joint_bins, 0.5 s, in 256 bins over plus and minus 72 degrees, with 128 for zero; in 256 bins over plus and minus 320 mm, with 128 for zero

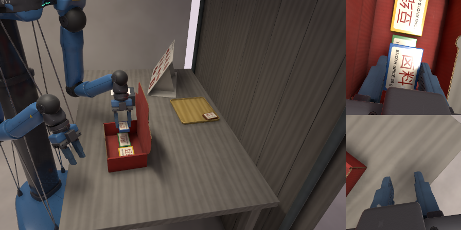R joints -17 -11 141 -8 -105 13, 400 -148 154, 43 0 -90, 1 -100 1, 34. L joints 2 -13 136 17 -106 -41, 379 163 111, 26 -27 -93, -72 -69 0, 49. Torso joints 657. Base. Camera 993 -622 843, -35 76 -56, 88 46 8

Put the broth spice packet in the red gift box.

128 128 128 128 128 128 92 128 122 111 127 150 121 168 128 128 128 128
